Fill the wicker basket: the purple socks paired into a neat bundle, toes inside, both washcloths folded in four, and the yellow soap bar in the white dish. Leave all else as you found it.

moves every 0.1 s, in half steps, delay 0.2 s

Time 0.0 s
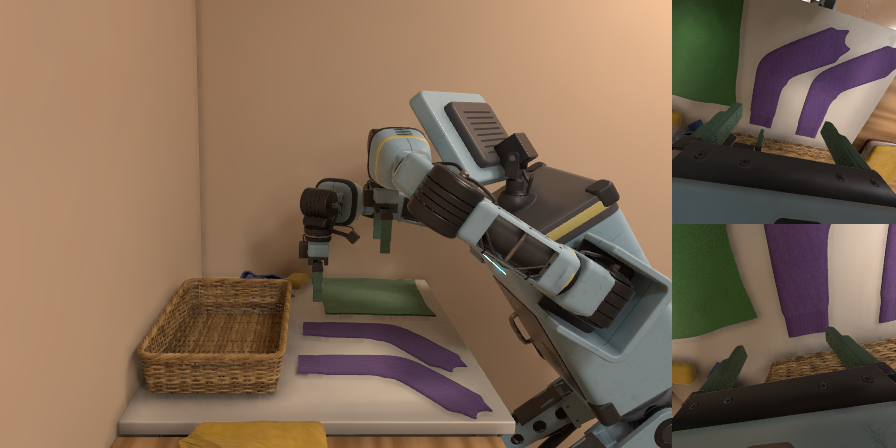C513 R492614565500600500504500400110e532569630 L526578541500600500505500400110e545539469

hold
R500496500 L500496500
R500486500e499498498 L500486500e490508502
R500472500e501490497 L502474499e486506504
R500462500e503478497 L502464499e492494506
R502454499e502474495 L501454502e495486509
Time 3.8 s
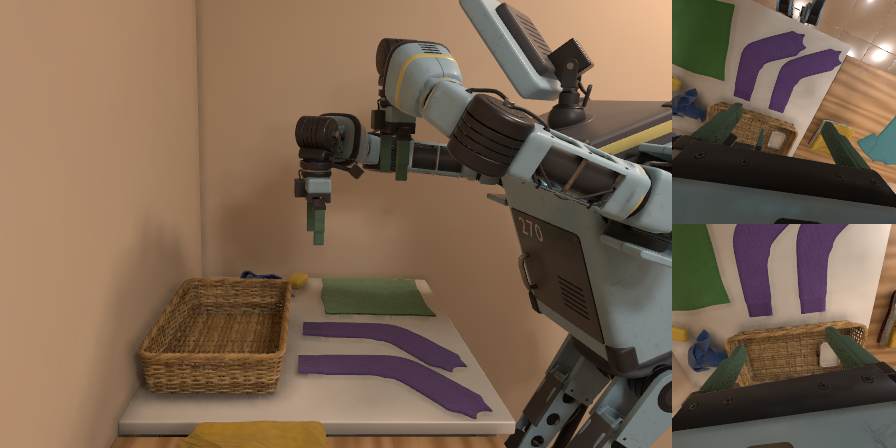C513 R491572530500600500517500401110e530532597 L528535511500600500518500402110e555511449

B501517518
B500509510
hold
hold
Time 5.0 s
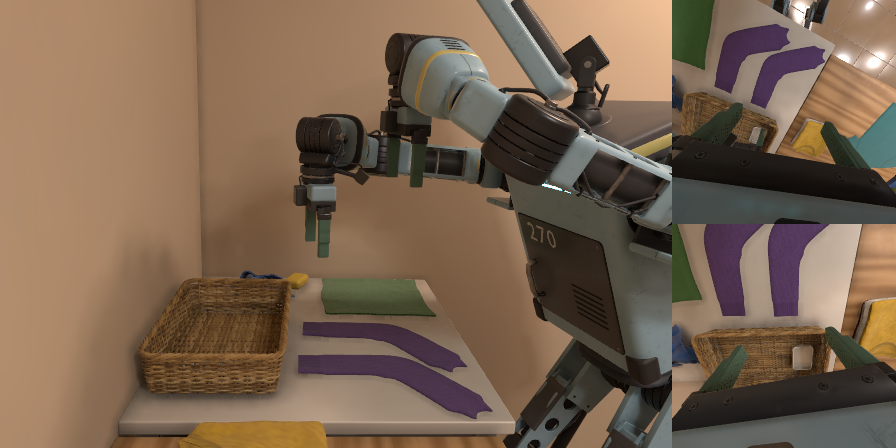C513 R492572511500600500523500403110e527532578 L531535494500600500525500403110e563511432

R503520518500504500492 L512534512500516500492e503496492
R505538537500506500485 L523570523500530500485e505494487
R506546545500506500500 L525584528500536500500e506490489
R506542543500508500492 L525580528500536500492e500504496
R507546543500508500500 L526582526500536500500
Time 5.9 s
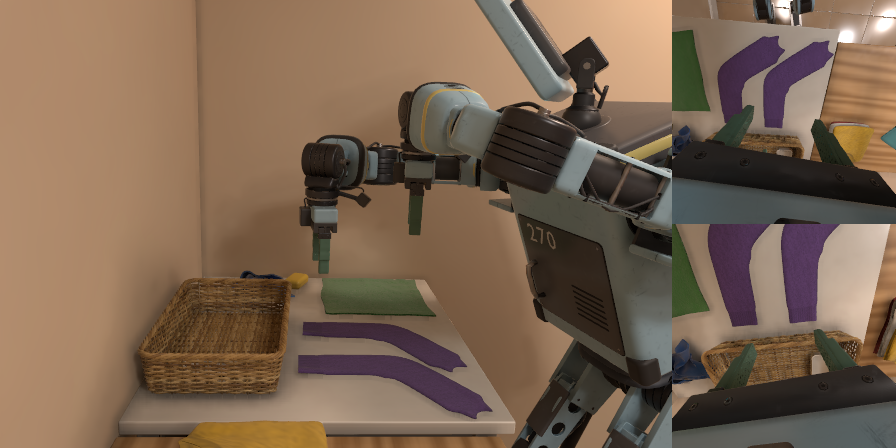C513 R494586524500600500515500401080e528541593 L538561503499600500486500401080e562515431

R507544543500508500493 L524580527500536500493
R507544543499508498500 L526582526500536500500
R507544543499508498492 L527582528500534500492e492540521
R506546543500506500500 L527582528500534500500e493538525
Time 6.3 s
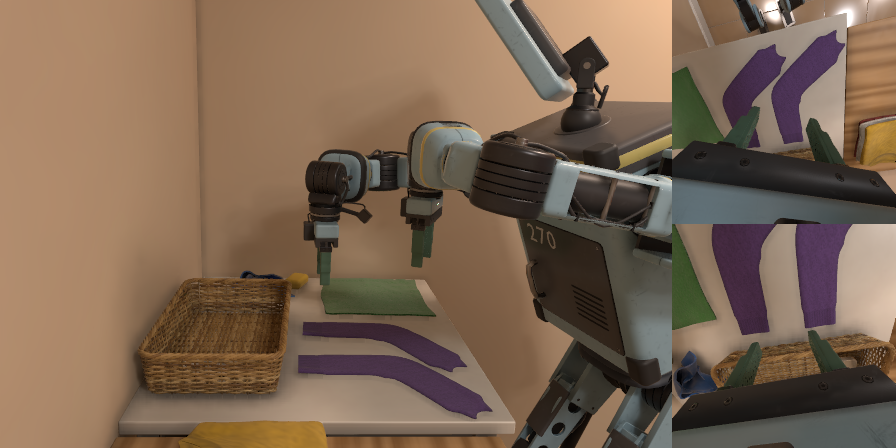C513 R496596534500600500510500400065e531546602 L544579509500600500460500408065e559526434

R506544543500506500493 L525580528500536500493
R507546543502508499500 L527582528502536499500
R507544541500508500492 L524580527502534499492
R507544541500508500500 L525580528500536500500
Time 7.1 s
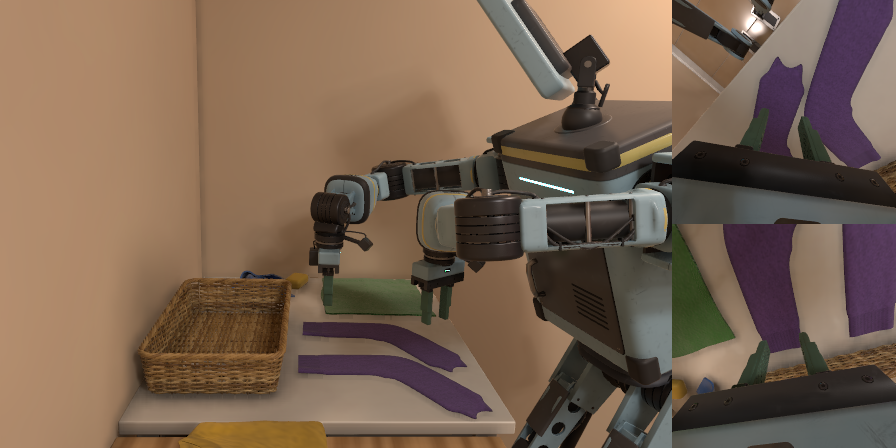C513 R499615552500600500499500400042e539553617 L555614521500600500419500442042e557545446

hold
R500506500 L500506500
R501532502 L501530502
R502558504 L502556504
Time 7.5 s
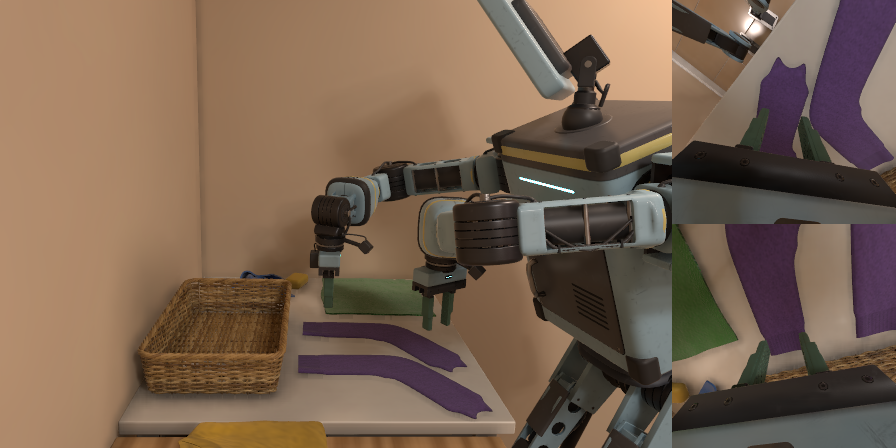C513 R499616553500600500498500400042e540553618 L556616521500600500417500444042e557546447

R502566504 L502566506
R501560502 L502560504
R501550502 L501546502
R500538500 L500534500
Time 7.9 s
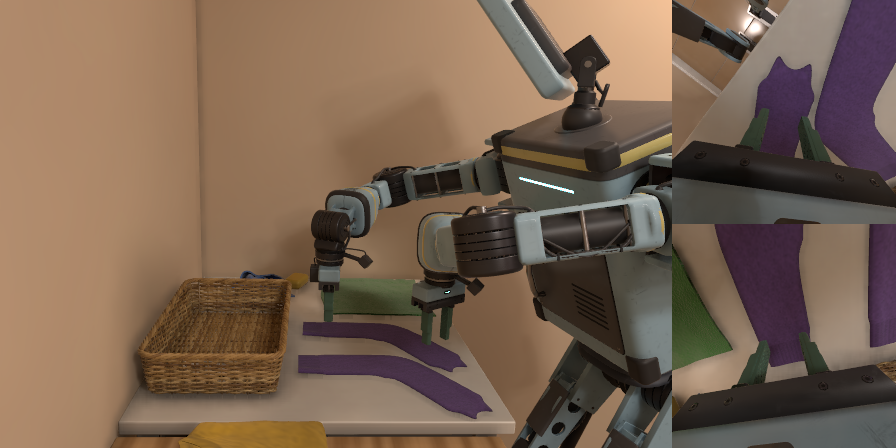C513 R499627554501600500498500400042e540558617 L556627522500600500417500444042e558552448

R500522500 L500522500
L498512501
R501512502 L500510500
R503510501 L500508500
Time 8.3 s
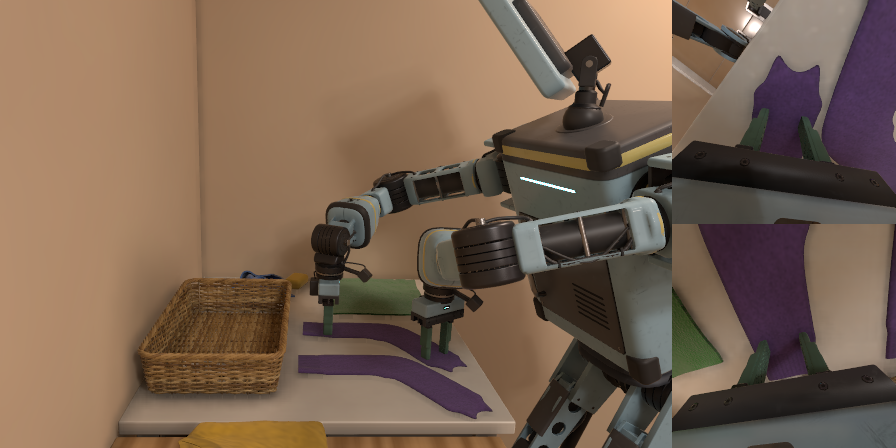C513 R499633554500600500498500400042e541560616 L556634522500600500417500444042e558556450

R503508501 L500506500
R500506500500498500490 L500504500500500500490
R500504500500498500490 L498504501500500500490
R498504501499500498490 L496502502500498500490
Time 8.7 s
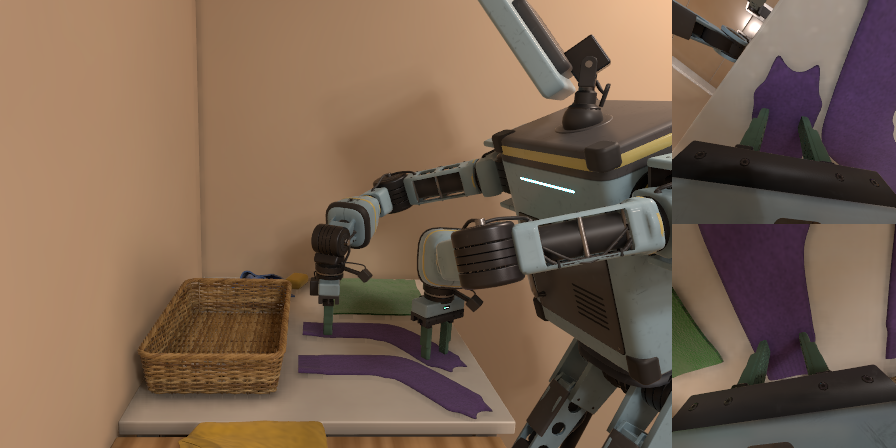C513 R499633554500600500498500400042e541561616 L556633522500600500417500444042e558556450

R498504501499500498490 L496502502500498500490
R498504501500500500490 L498504501500500500490
R500504500500500500490 L500504500500500500490
R500506500500500500492 L500504500500500500492
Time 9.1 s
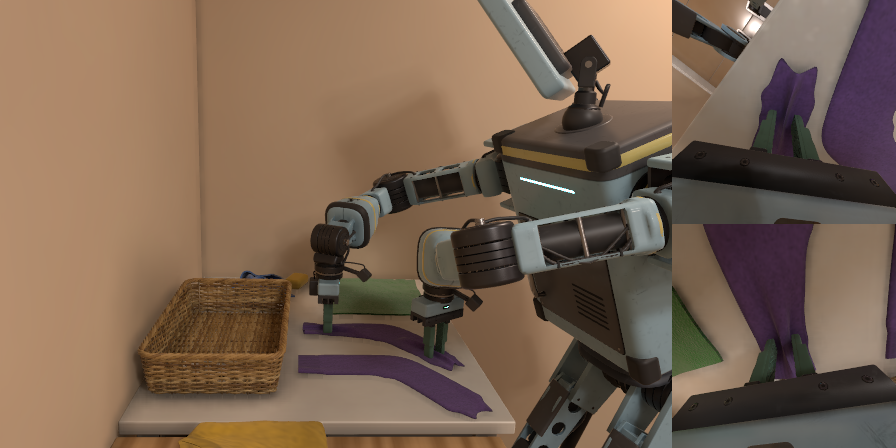C513 R499633554500600500499500400022e541561616 L556633523500600500417500444023e558556450

R500506500500500500494 L500504500500500500494
hold
hold
hold
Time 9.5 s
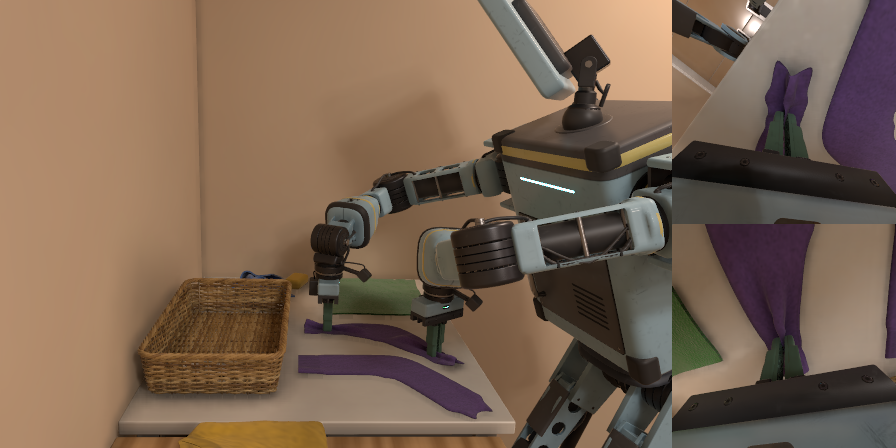C513 R499633554500600500499500400005e541561616 L556633523499600500417500444005e558556450

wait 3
R500462489 L499462487
R499424472 L499424472
R498420451500500500495 L498422451
R501448430500498500500 L501448432499498498500
R498474414 L499474416
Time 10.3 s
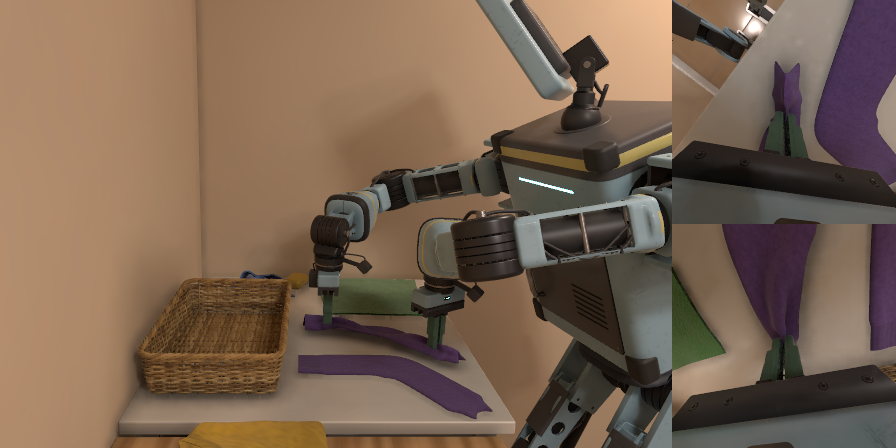C513 R498625552500600500499500400004e539558615 L556625520499600500417499444005e558551446

R499492400502496499500 L498494405499498498500
R497502397 L499504402501496497500
R498508403500496500500 L499508407
R499524422 L500522424500498500500
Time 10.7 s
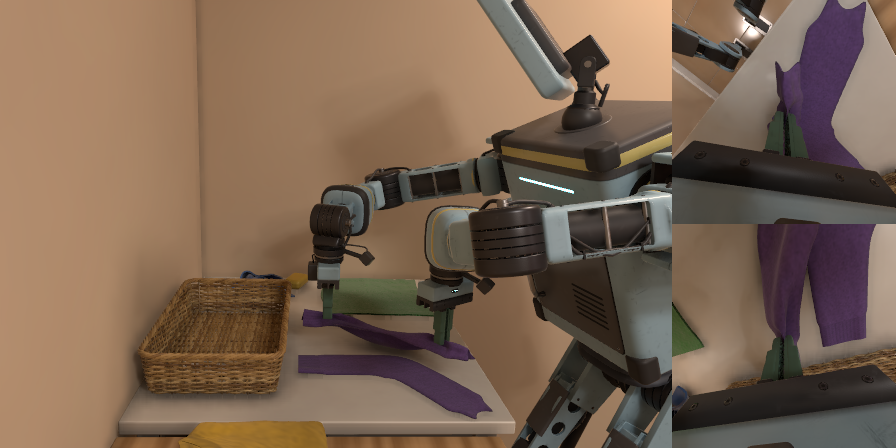C513 R498618533500600500500500400003e533557601 L556618503500600500418500443005e560545428

R500540444 L501540445
R501554461 L499554461
R500556470 L498556470
R500548480 L501548482
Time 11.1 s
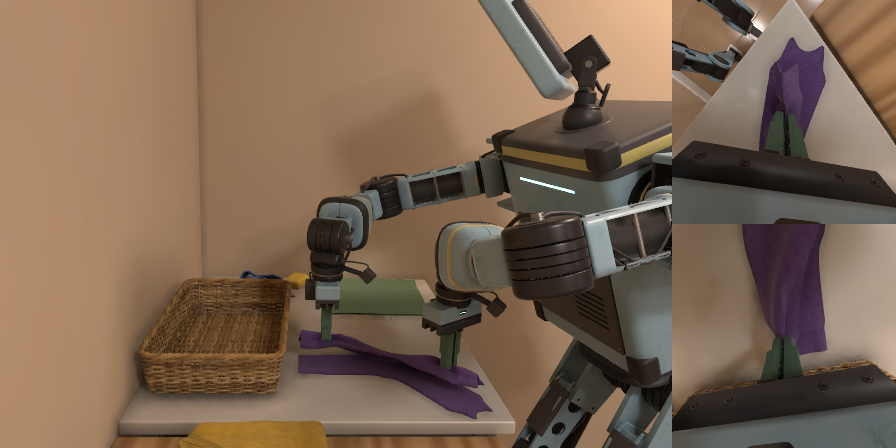C513 R498623516501600501502501400003e530560584 L556623486500600501419501441005e567546413

R499532492498500501540 L502534495500500500540
R498518501500500500540 L498516501500500500540
R498508501500500500540 L499506503500500500538
hold
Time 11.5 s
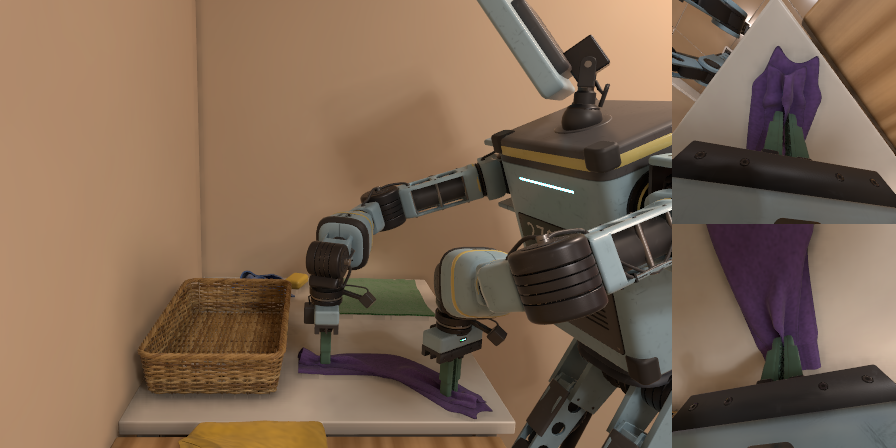C513 R498633511500600500502500400010e531564579 L556633482501600501419501441012e569552411

hold
R499506503
R499500503 L499500498
R501466502 L498468494499496498500
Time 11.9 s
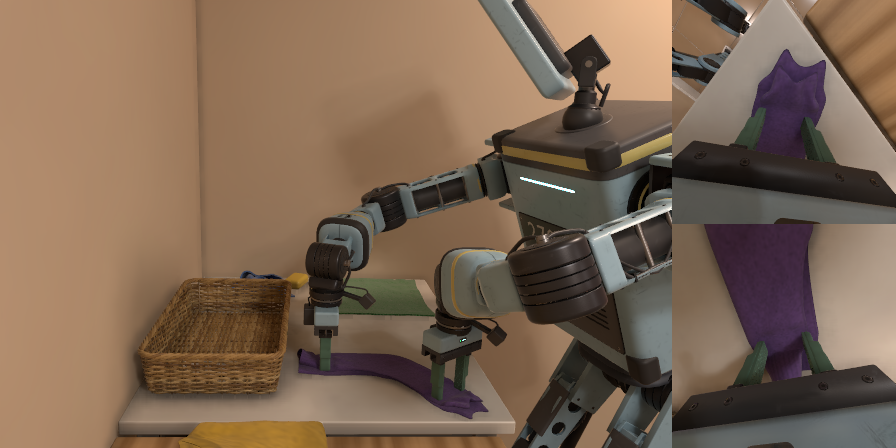C513 R498633511500600500502500400049e531565578 L556633482500600501419501441050e569552411

R506432499500498500500 L495432489499490498500
R517434495500494500500 L488432477500470500500
R531462491501490497500 L483456461500446500500
R536480487502488495500 L477472451499432498500e524484464
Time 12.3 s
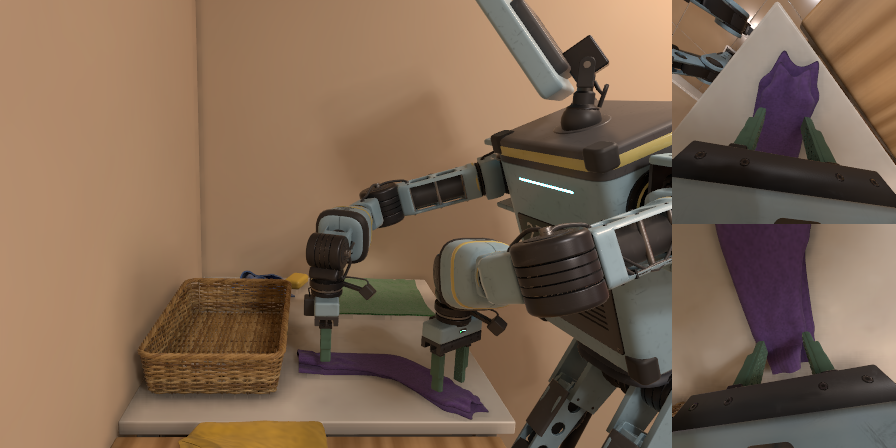C513 R498626511500600500503500400050e530561580 L555626481501600500421501439050e569548409

R537484484502488495500 L471476447499426498500e525482463
R539488485501488497500 L471480447498426501500
R540488487501488497500 L473480446498426501500
R539488485502488495500 L473478446500426500500
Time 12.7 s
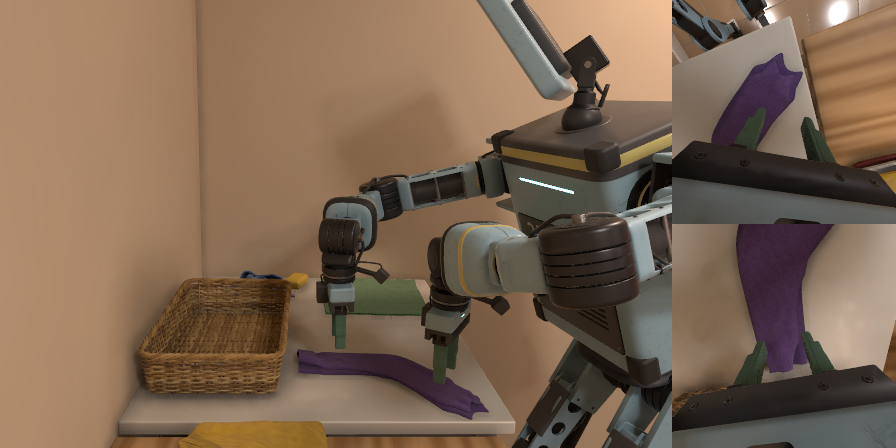C513 R505619508503600501511501401050e529559580 L551618471501600501458501409050e575543401

R539488483502488495500 L473478446499426498500
R539488485500486496500 L473480446499424498500
R538486488500486496500 L473480448500424500500e523486477
R542488486500486496500 L471480447498426501500
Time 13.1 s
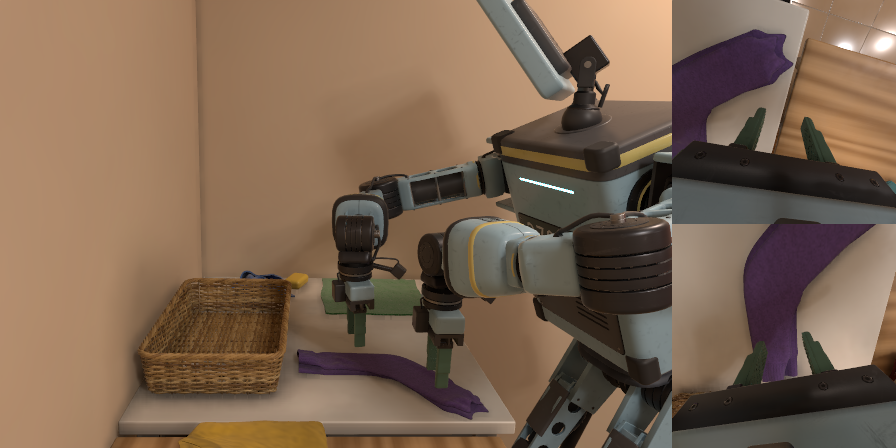C513 R514617505505600503520501402050e529558578 L545613459501600500514500401050e581541394

R545490483503486497500 L471480447498426501500
R552496480502482495500 L471480447500426500500
R563500475501478493500 L473482446500426500500
R575506472503476492500 L471484447499424498500
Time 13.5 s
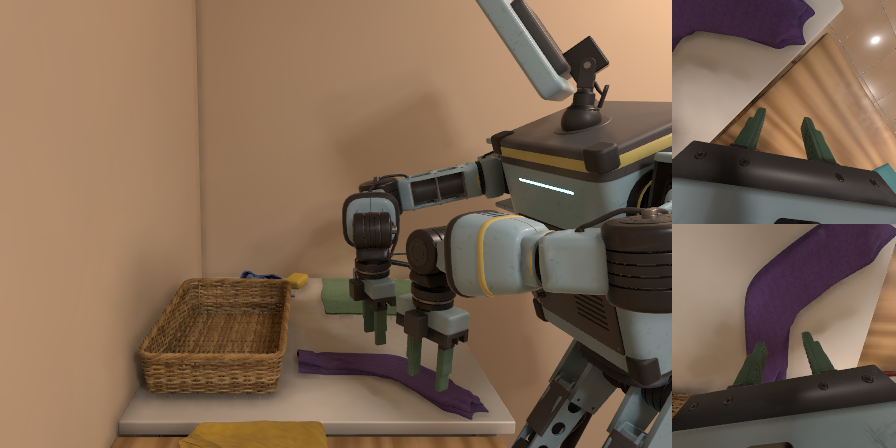C513 R523614502507600504531501405050e529558576 L539608448500600500566500425050e586539389

R581510472503472492503 L471482447499426498500e510488493
R585512470503470492500 L471484447500426500500e510486493
R579510471503474492500 L471484452498430501500
R549508483502484495500 L483492470498458501500
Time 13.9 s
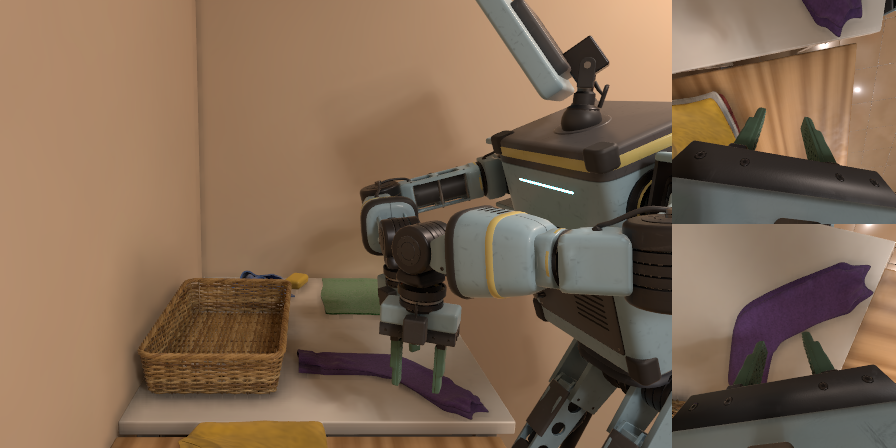C513 R539615496512599508548501412051e530560568 L533604436501600501596499472050e589538386

R515502496 L494496492500486500500
L500500500500498500500
hold
hold
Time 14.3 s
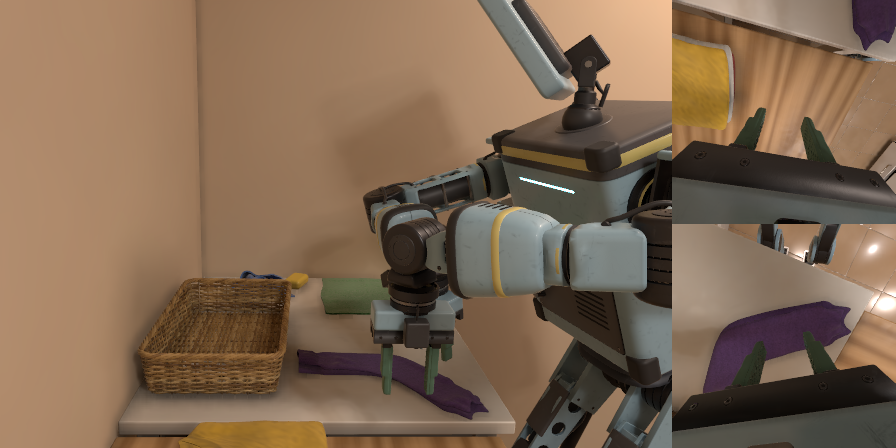C513 R550616492514598511559501419053e531562562 L529602429501600500600499506050e590536385

hold
R498518501
R495546504
R494564507
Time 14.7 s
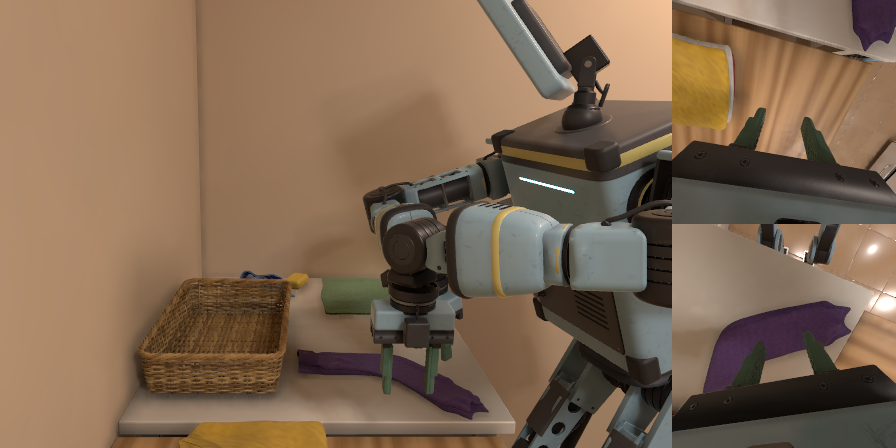C513 R550616492514598511559500419053e531562562 L529602429501600500600499506050e590536385

R494566507
R498558505
R500548504
R501534502
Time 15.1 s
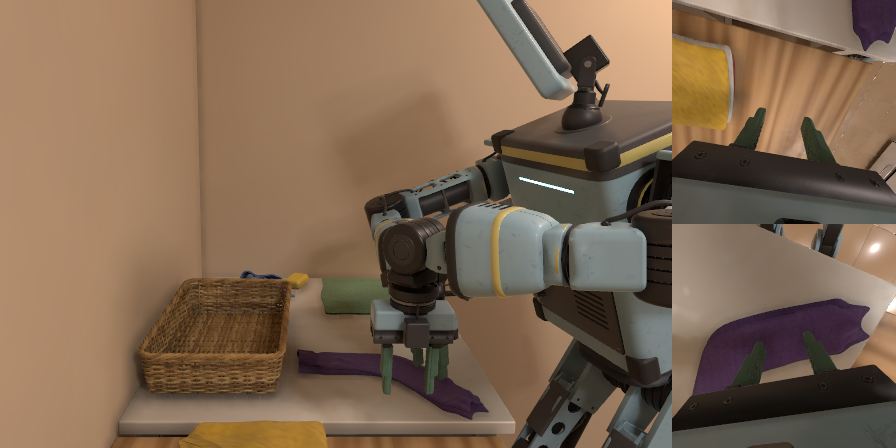C513 R549628493514598511559500419053e533567563 L529602429501600500600499505050e590536385

R502528504500500500497
R501522502500500500490
R502516504
R502514504501500497490
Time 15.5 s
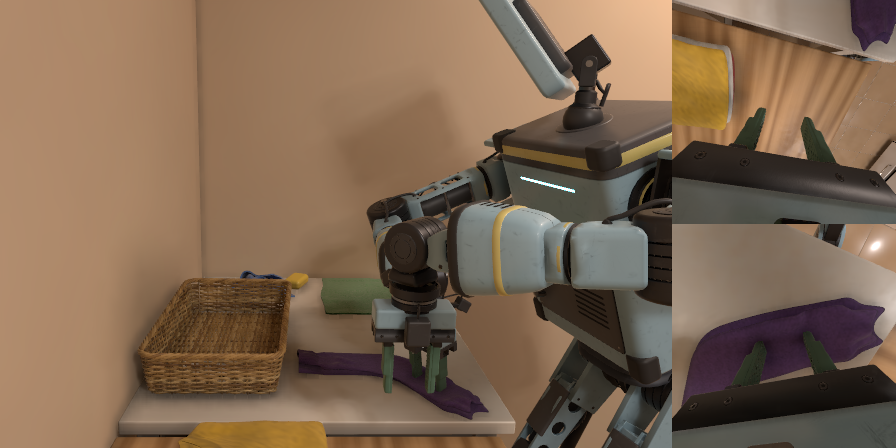C513 R549633494514599510559500419052e534569563 L529602429501600500600499505050e590536386

R502512504501500497490 L498498501
R502510504502500499490
R502510504502500499490
R501510502502500499490
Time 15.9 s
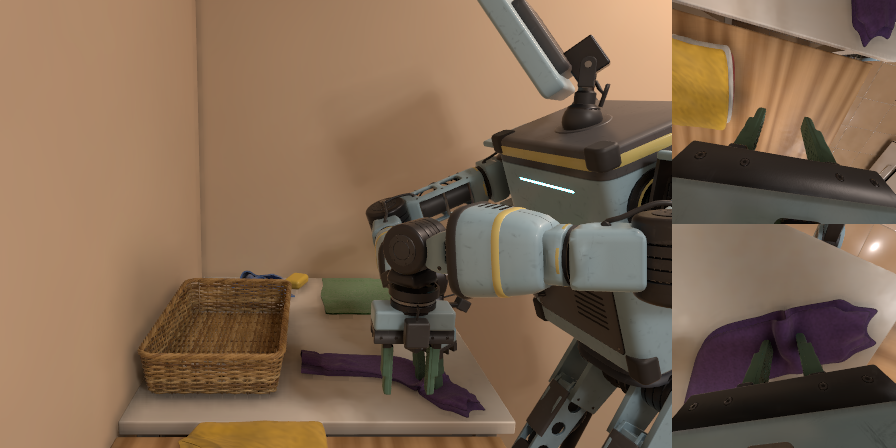C513 R549633493514599510559500419034e533569564 L529602429501600500600499505050e590537385

R501510502502500499490
R501510502500500500492
R501510502500500500493
R500510504502500499495
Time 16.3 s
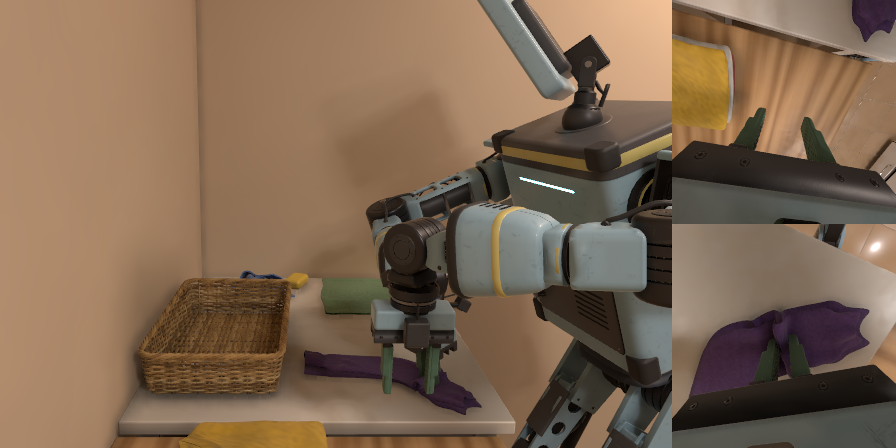C513 R549633493514598510559500419015e534569563 L529602429501600500600499505050e590537386

hold
hold
hold
hold
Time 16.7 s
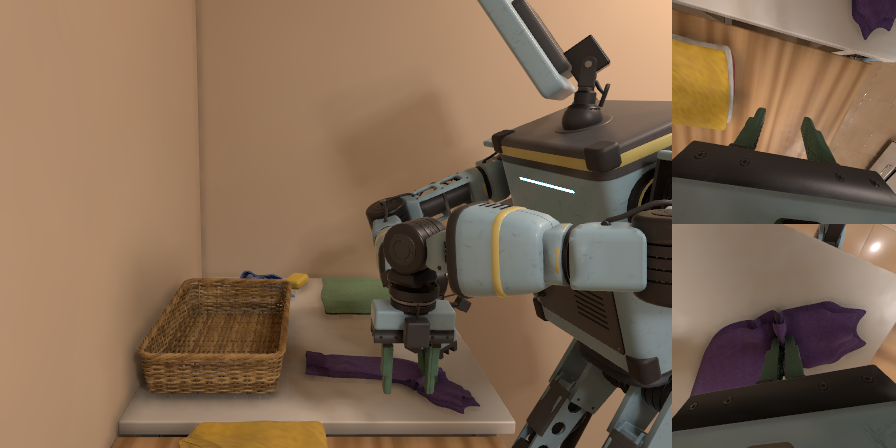C513 R549633493514599510559500419005e533569564 L529602429501600500600499505050e590536386

R493460509501504497500
R487416521503506497500
R483394522503506497500
R485394522503508497500
R481394521502514495500
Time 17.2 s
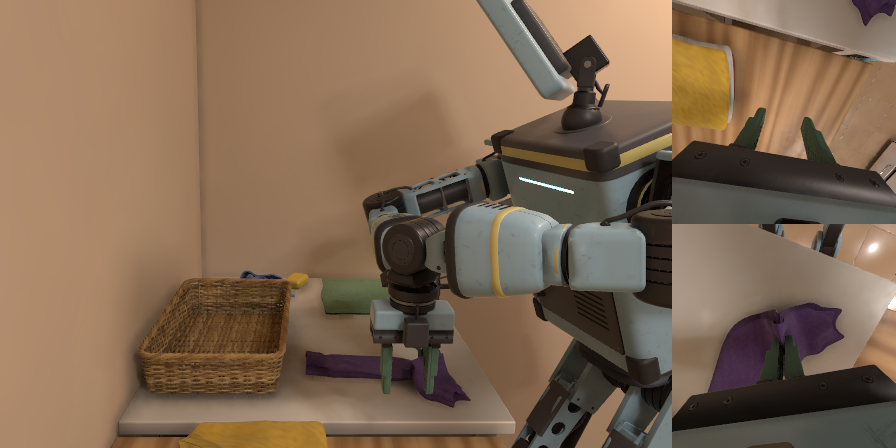C513 R547621496515598511557500418005e531565566 L529602429501600500600499505050e590536385

R475396522503522492500e484436524
R468398522502532490500e486426528
R462400523504540489500e492436532
R460402524503544488500e494436533
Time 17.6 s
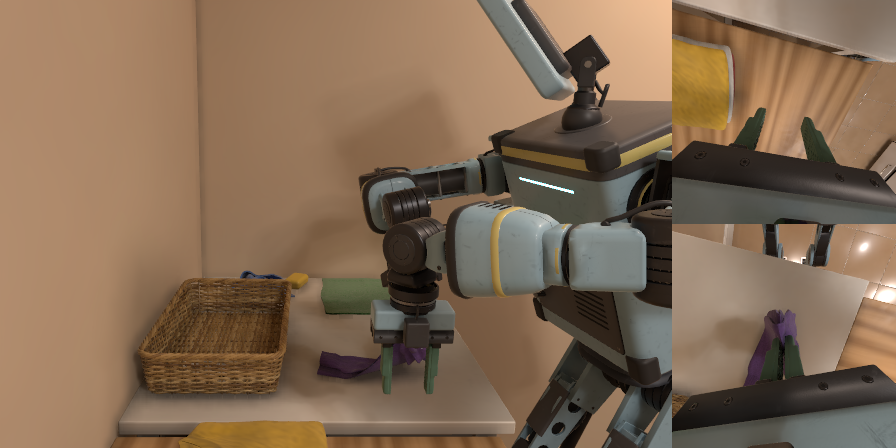C513 R542598501521597510545499411005e528553571 L529602429501600500600499505050e590537385

R457404523503546488500e498430536
R456406523503550488500e502442534
R457410521502552488500e503456533
R457424521500558489500e505468537
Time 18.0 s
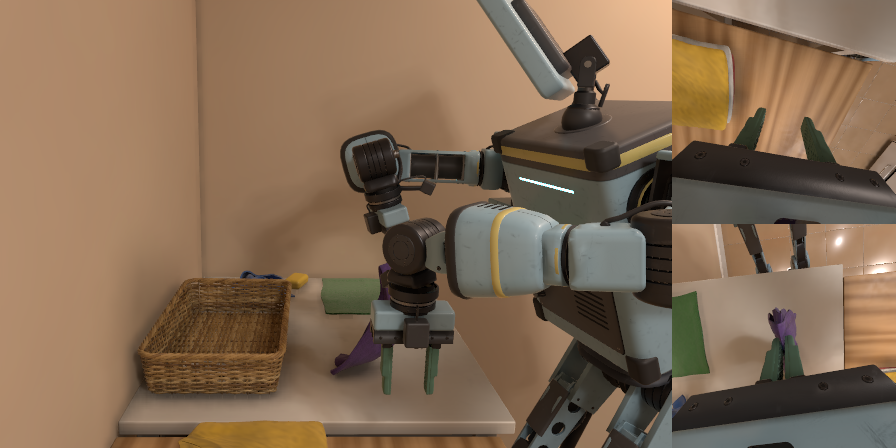C513 R533576506531595503513499401005e526537578 L529602429501600500600499505050e590537386

R455436522498564490500e506476545
R452450520495570493500e509480553
R450464521495576493500
R449466522494580496500
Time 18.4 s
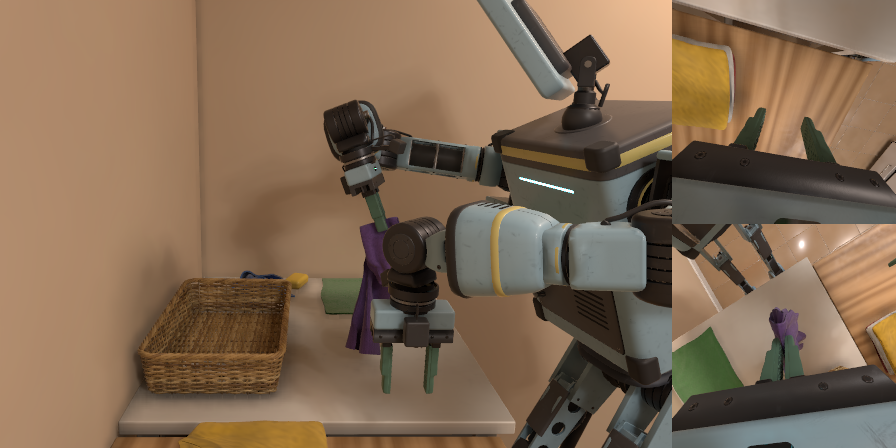C513 R523560511537592486468499405005e528529587 L529602429501600500600499505050e590536385

R449470522494582496500
R449470522494582496500
R447472523494582496500
R445474524492582497500
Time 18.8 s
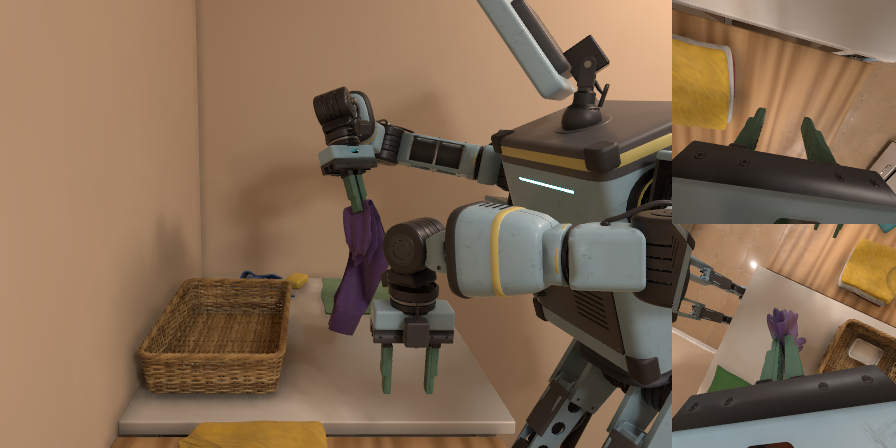C513 R512553516524590463419497441005e531527600 L529602429501600500600499505050e590537385

R443476524491582499500
R441480525491582499500
R442482523492580501500
R440484523491582504500
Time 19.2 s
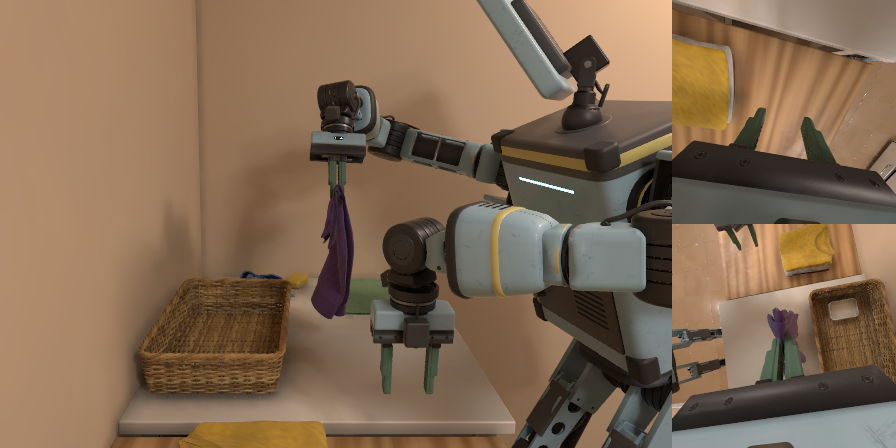C513 R500547521498587450400497499005e535525611 L529602429501600500600499505050e590537385

R441486525492582506500
R441488525491582508500
R442490527491582508500
R443490529491582508500
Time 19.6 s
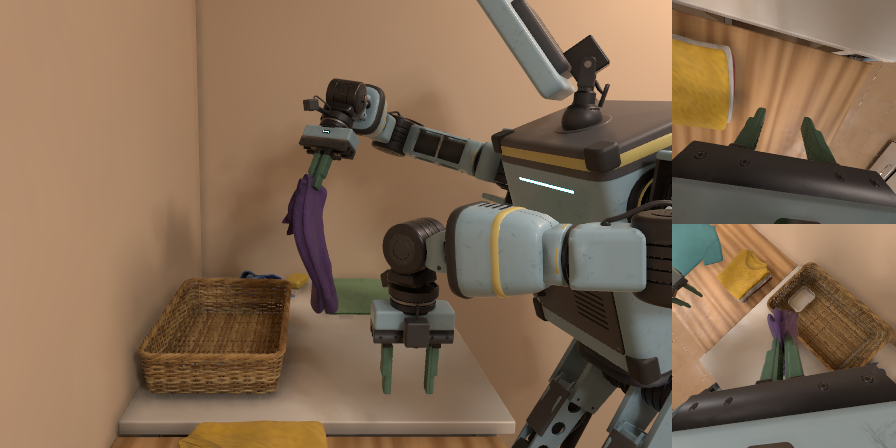C513 R487544527466583456418496557005e538522616 L529602429501600500600499505050e590537385

R445492528491582510500e491478473
R445492528491582510500e489476463
R451492528493576509500e485476454
R470492517496548506500e490482467
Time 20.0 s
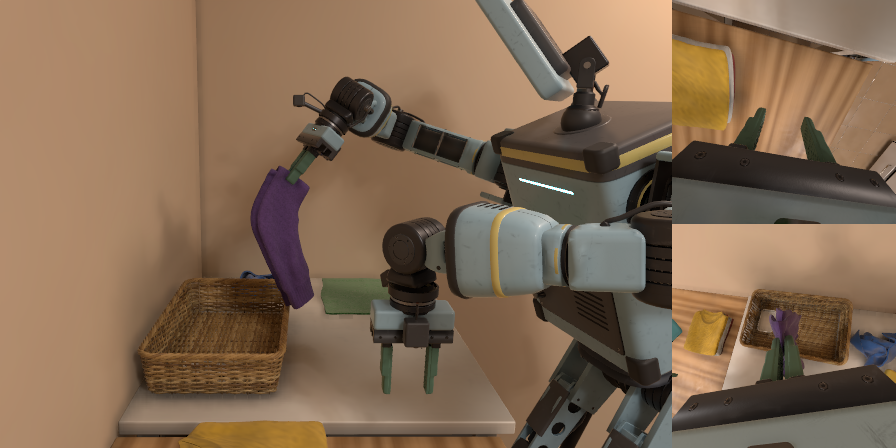C513 R474542533440577480466498594005e538518613 L529603429501600500600499505050e590537385

R490502507499518503500e495502489
R499498503e500500500
R501500502500502500500e499500498
Re500500500
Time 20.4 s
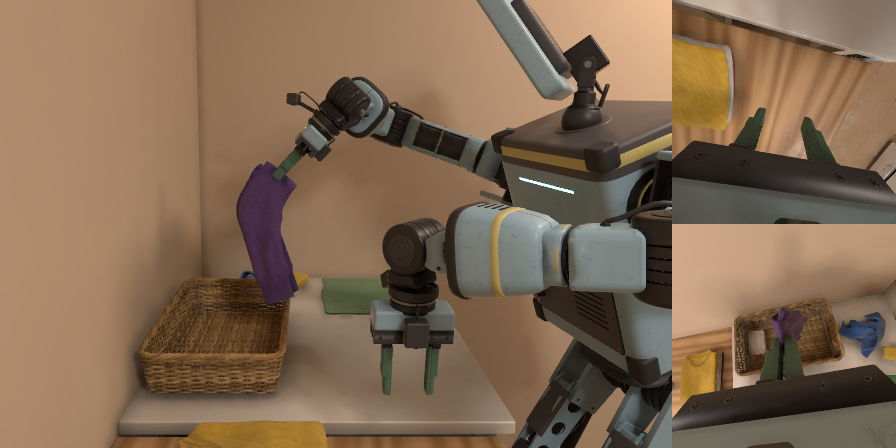C513 R469541536433574496494500600004e536516607 L529602429501600500600499505050e590537385

hold
hold
hold
hold
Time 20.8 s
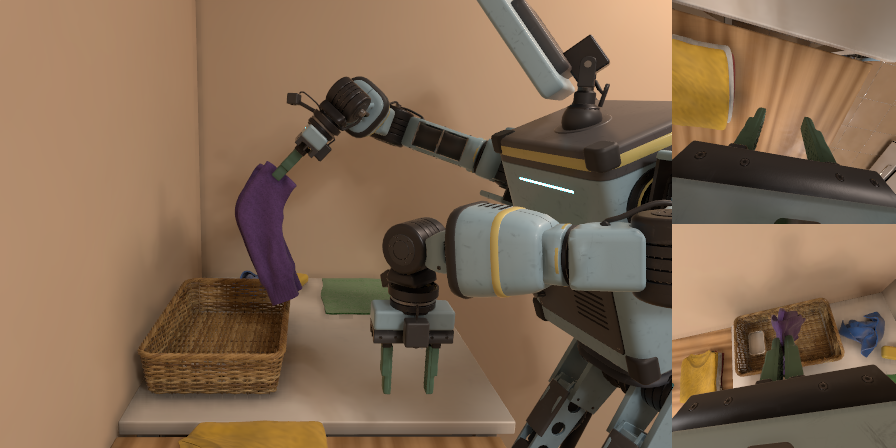C513 R469541536433574497495500600004e536515607 L529602429501600500600499505050e590536386

hold
hold
hold
hold
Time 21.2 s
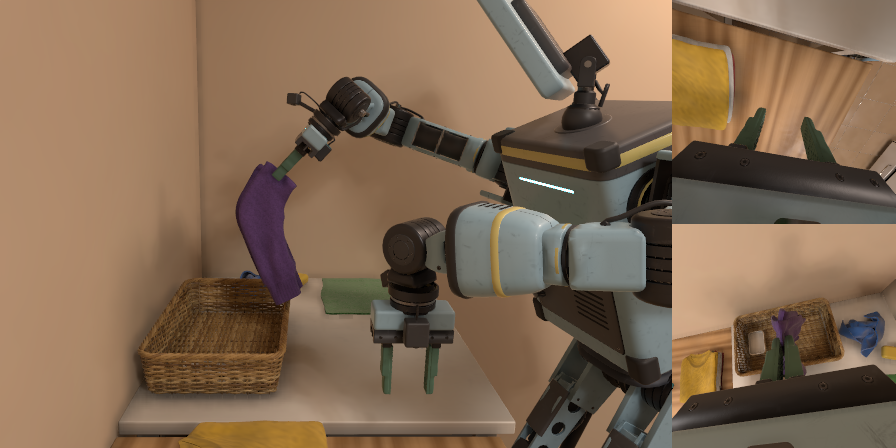C513 R469541536433574497495500600004e536515607 L529602429501600500600499505050e590536386

hold
hold
hold
hold
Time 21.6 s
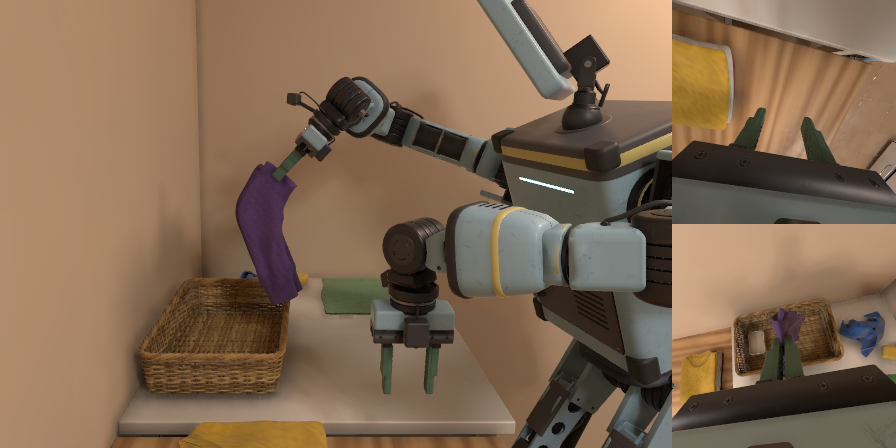C513 R469541536433574497495500600004e536515607 L529602429501600500600499505050e590536386

hold
hold
hold
hold
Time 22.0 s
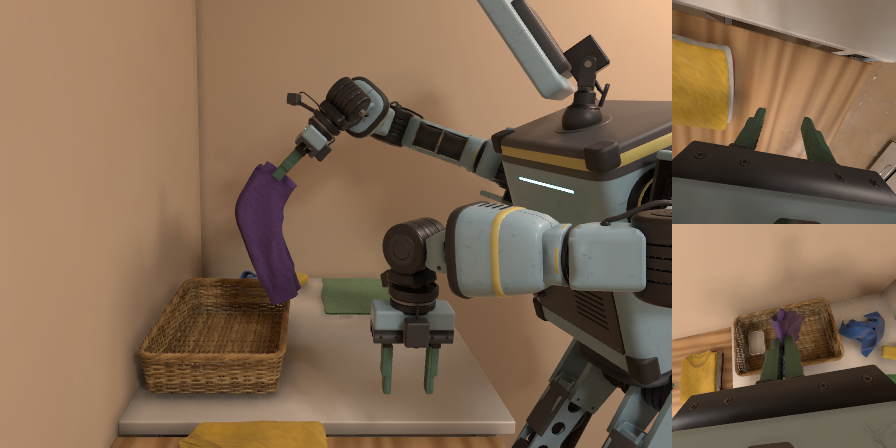C513 R469541536433574497495500600004e536515607 L529602429501600500600499505050e590536386

hold
hold
hold
hold
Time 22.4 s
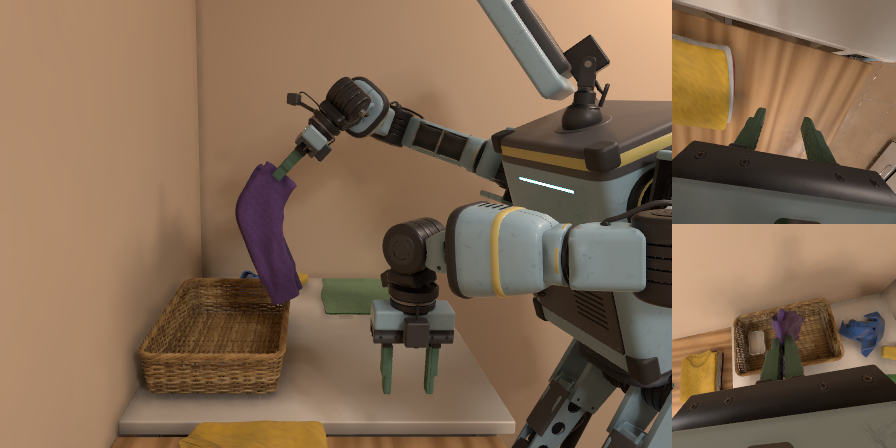C513 R469541536433574497495500600004e536515607 L529602429501600500600499505050e590536386

R461520501499500503500
R420540502500500504500
R403552502501500506500
R407550501499500509500
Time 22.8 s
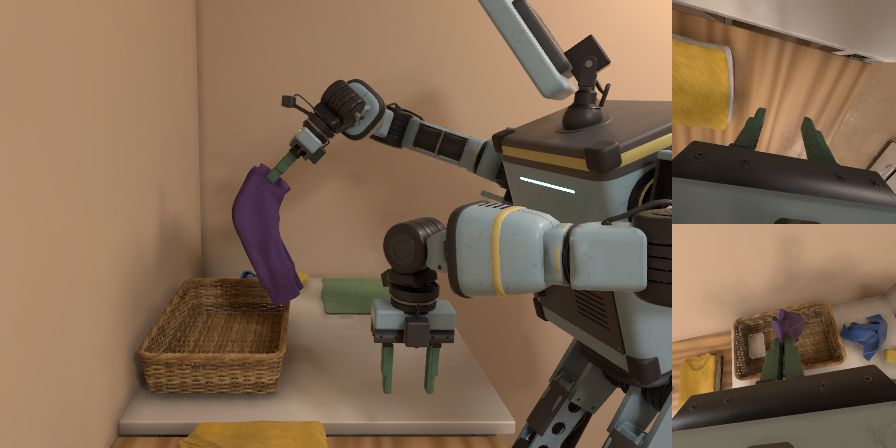C513 R464544536433574496495500600004e535516606 L529602429501600500600499505050e590536386

R422556501
R440564497
R468576486499500498500
R494584470500500496500e492530475
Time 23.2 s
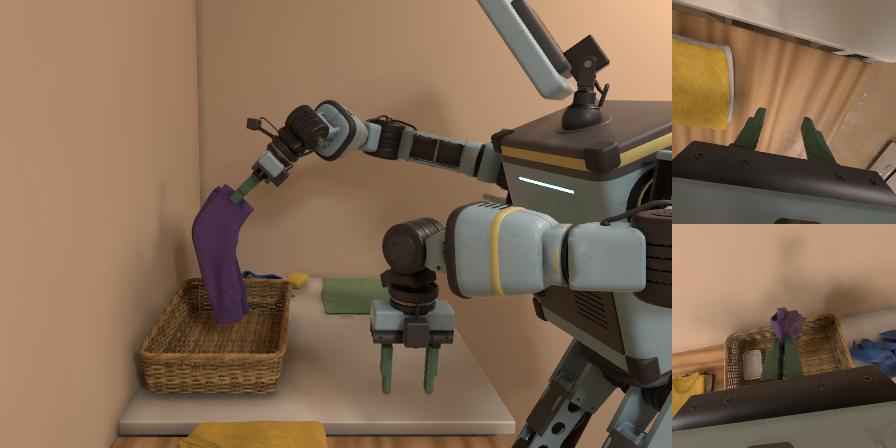C513 R445556537430571496495500600004e531524599 L529602429501600500600499505050e590536386

R508578453500500496500
R512566441500500496500
R512564436499500494500
R511564434499500494500
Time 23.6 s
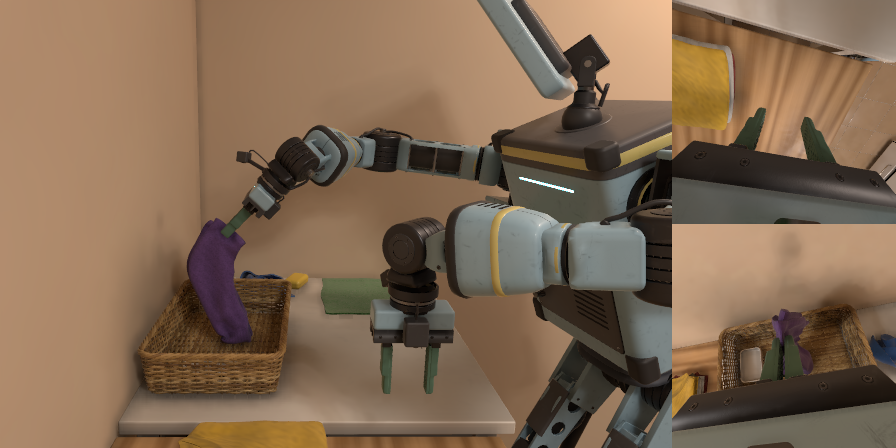C513 R443573529432573496494500600004e528531592 L529602429501600500600499505050e590536386

R511564434499500494500
R511564434500500496500
R512564436500502496500
R512562442499502494500
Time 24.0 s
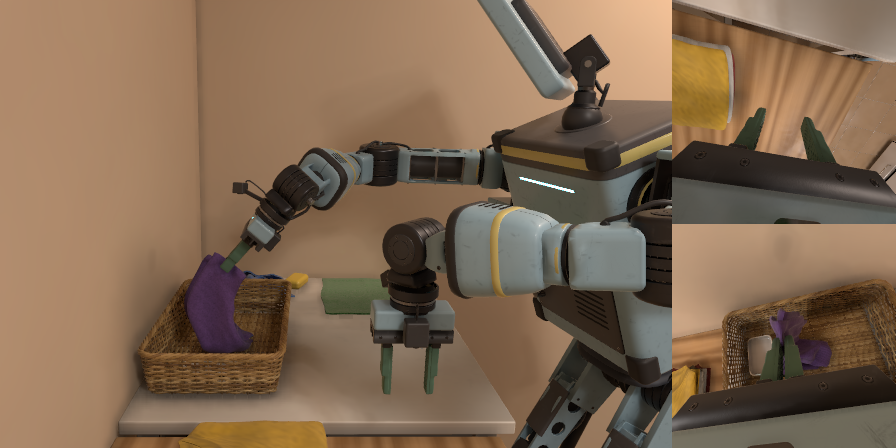C513 R446587514436577496494500600004e527537580 L529602429501600500600499505050e590536386

R509556475501500491500
R502550514501500491500
R498546551499500487500
R497544569500500485500
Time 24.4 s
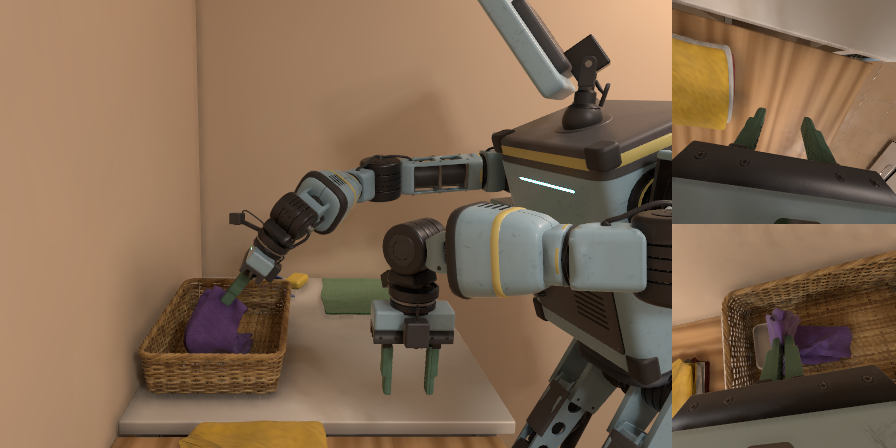C513 R448600506440580497495500600004e527544568 L529602429501600500600499505050e590536386

R496546571502500484500
R497552569501500482500
R496554561500500480500
R497554554502502480500
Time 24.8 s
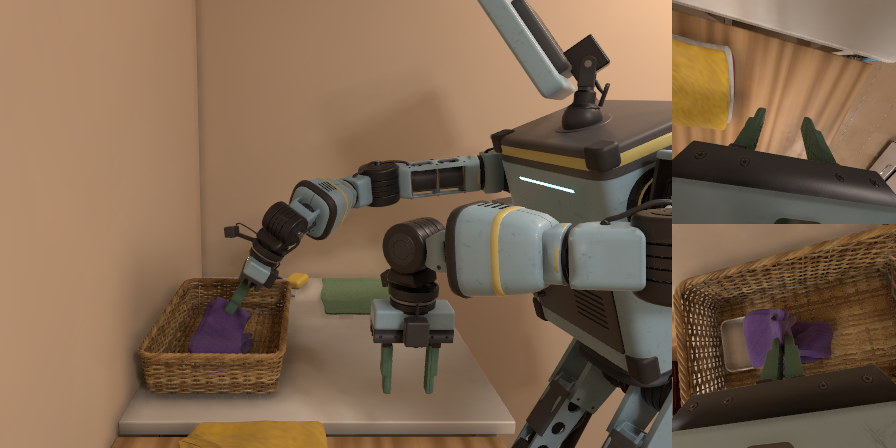C513 R447610520450586497494500600004e527549575 L529602429501600500600499505050e590536386

R498556540503502477500
R497550529502500475500
R500530515500500485500
R502510504500500496500
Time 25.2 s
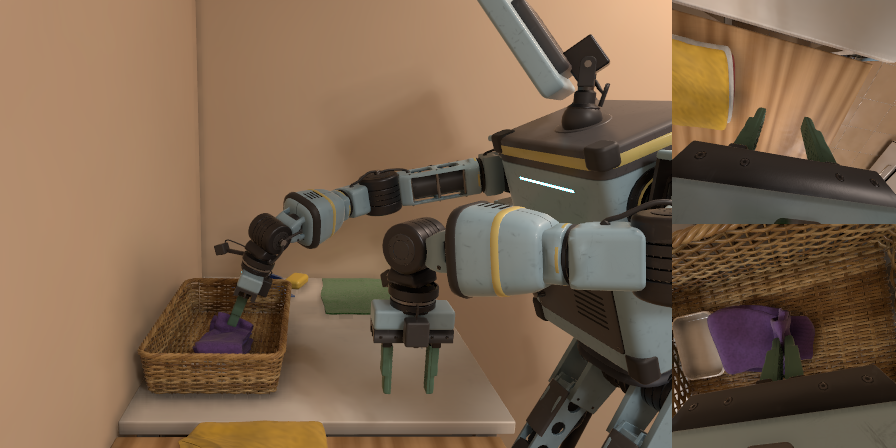C513 R446622531465594498495500600004e528554575 L529602429501600500600499505050e590536386

hold
hold
hold
hold
R501500502500500500525
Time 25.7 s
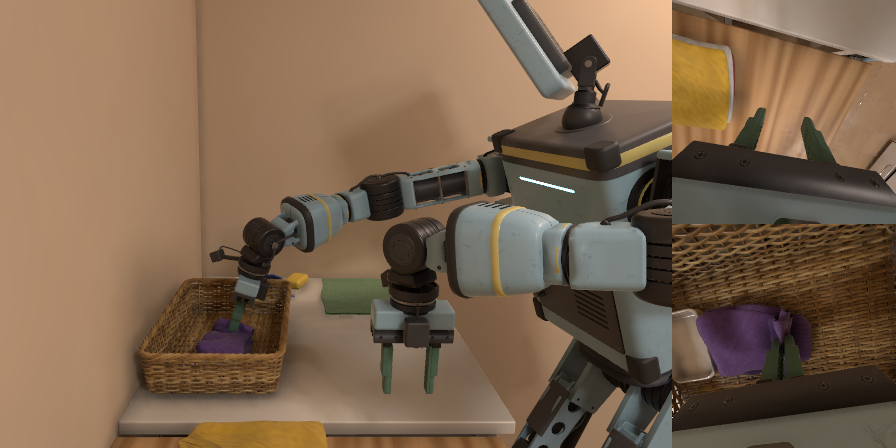C513 R446625532469595498494500600004e529556570 L529602429501600500600499505050e590536386

R503498501
R502494499
R502484499
R509450501
